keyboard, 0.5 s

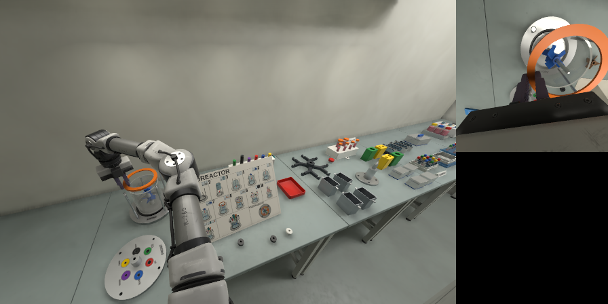R -454 494 473, 1 100 0, 75 -1 66, 14. Base. Camera 698, 0 56 83, 100 0 0

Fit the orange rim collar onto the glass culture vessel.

> f5 x14
